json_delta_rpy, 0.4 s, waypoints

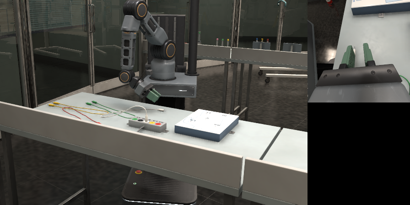R 329 -9 82, 19 83 -52, 98 -22 1, 26. Base. Camera 2110 188 598, -95 -11 -29, -12 99 1

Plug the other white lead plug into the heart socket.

{"arm": {"position": {"x": -27.8, "y": 15.5, "z": -47.2}, "rotation": {"roll": 1.5, "pitch": -0.3, "yaw": -1.6}}}
